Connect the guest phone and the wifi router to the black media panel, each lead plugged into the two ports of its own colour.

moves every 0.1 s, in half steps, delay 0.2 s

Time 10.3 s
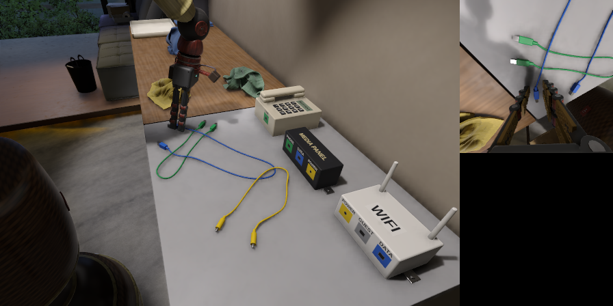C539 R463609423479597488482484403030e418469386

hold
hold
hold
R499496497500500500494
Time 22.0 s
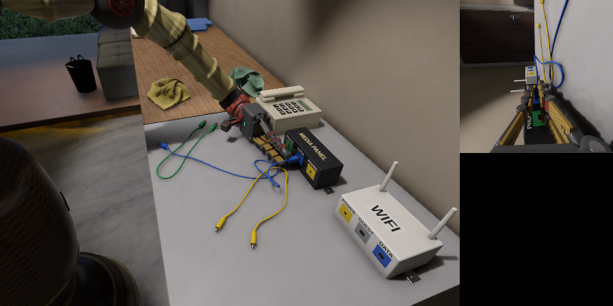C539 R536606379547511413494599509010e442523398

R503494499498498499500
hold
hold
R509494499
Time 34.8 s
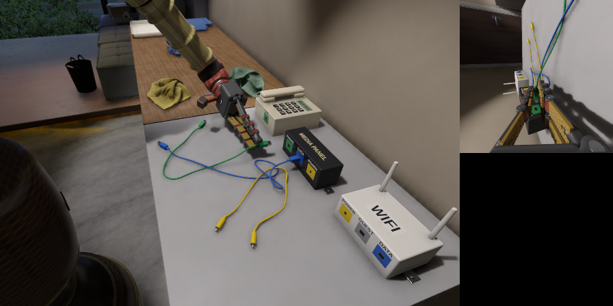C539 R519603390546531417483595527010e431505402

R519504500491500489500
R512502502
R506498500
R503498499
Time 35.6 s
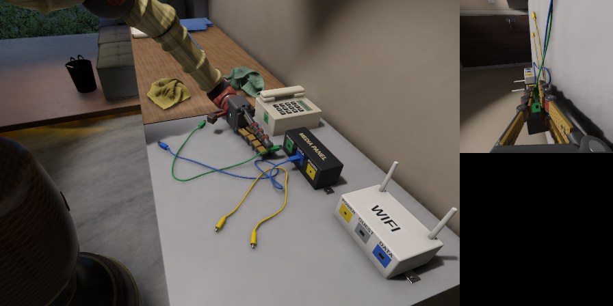C539 R526606389548515414496599515010e436519404

R520494508493498508500
R520496508494498506500
R513498504497498503500
R508494500
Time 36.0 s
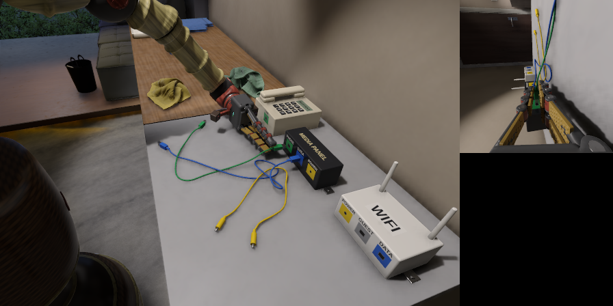C539 R528606391548515413492599512010e437521404

R506496500
R506496500
R508498502
hold
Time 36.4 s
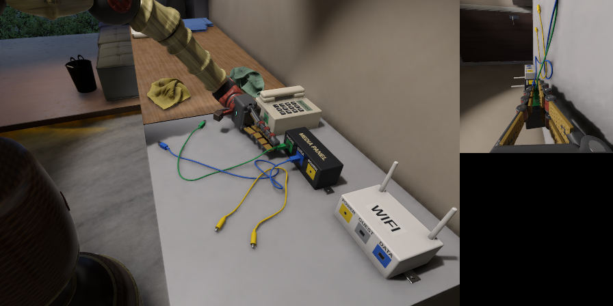C539 R530606391548514413492599512010e438522404

hold
hold
hold
R508496502498498499500
R508498502496498499500
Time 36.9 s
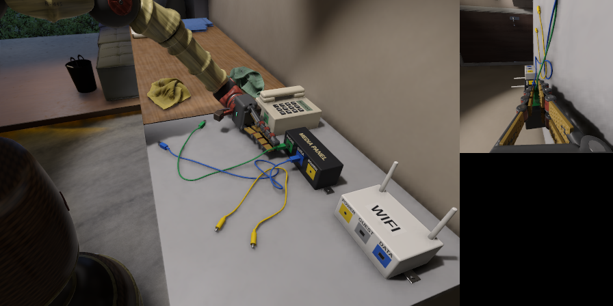C539 R530606391547514413492599511010e438524405

R508498502494496498500
R508498500494496498500
R508498500496496499500
hold
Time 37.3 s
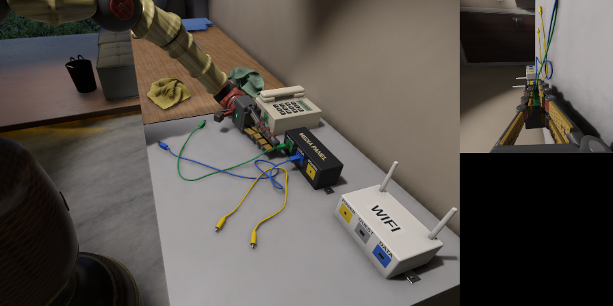C539 R530606391547510412493599508010e439526405

R508496502500496500500
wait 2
R508496502508498502500
R508494502513498504500
R508494502513496504500
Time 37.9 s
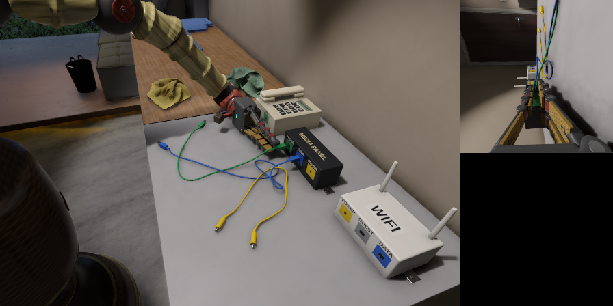C539 R530606391547508412494600506010e439527405

R508494500510496501500
R508494502508496500500
R508494502508498502500
R508494502508496502500
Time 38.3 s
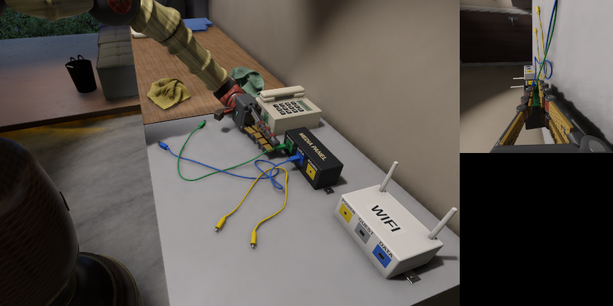C539 R530606391547516413491599513010e438523404

R508494502508496500500
R508494502506496500500
hold
hold
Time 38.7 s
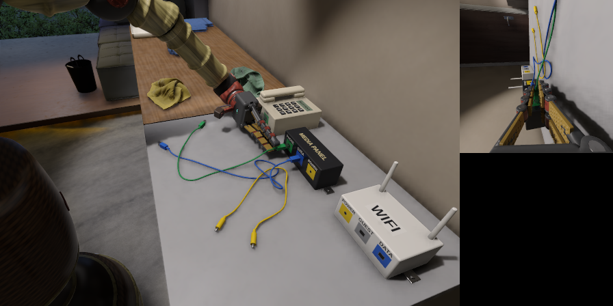C539 R530606391546521414490598518010e438520404

R500496500493498496500
R494496498485496493500
R495498494
R498498493
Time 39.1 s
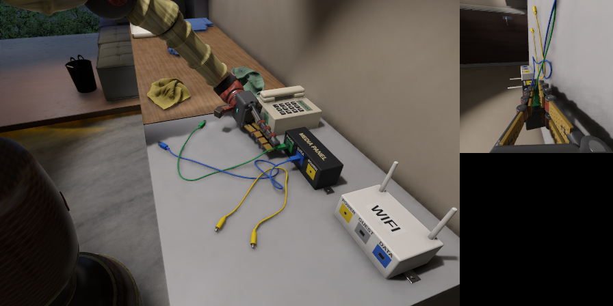C539 R530606391546520414490598517010e438520404

R502496494500502500500
R503496497
R504498499
R506496500
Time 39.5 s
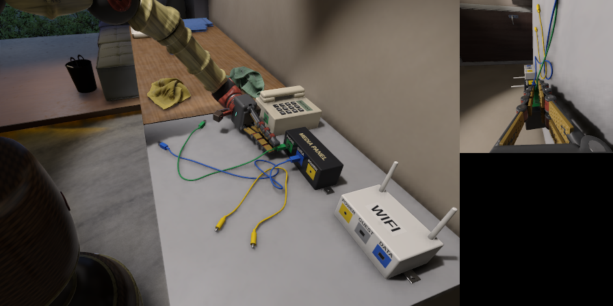C539 R530606391548514413492599512010e438522404

R508496502
R508496502
R508496500
R508496500
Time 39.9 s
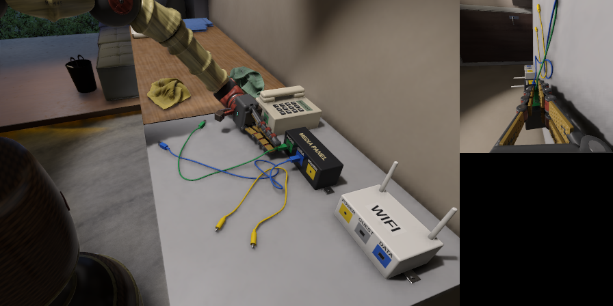C539 R531606391547514413492599512010e439523404

hold
hold
R514496502
R518498502
hold
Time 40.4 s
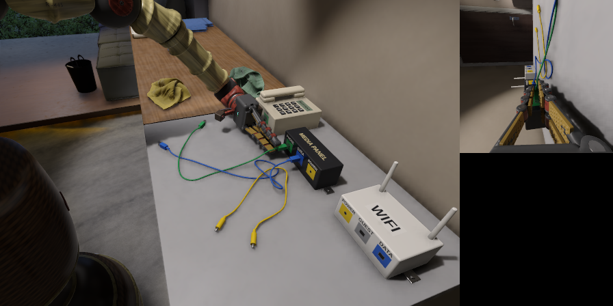C539 R531606391547514413492599512010e439524404

hold
R513496500
R508496500
R508496500498494499500
